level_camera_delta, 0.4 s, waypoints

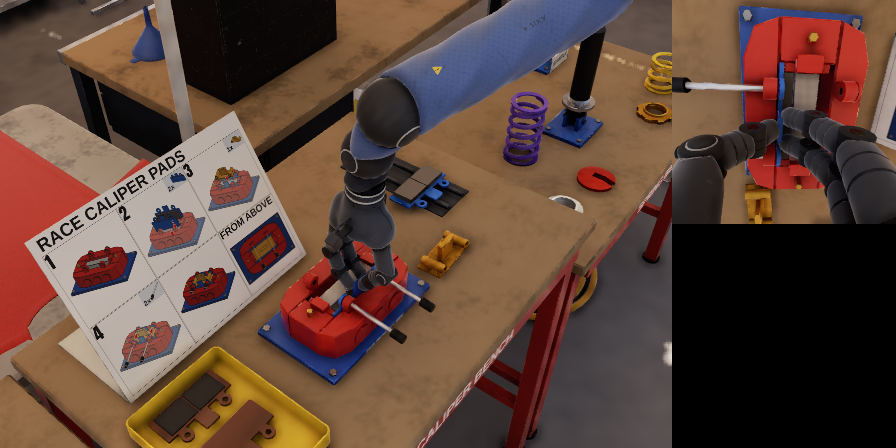R 14 898 846, -6 100 3, -76 -7 65, 0, tips 0 -15 175, 15 6 177, -15 5 177. Base. Camera 1000, -2 68 74, 100 2 0

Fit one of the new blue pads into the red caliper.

R500500500500500500506t500496500i500504500m500505500 B500500500
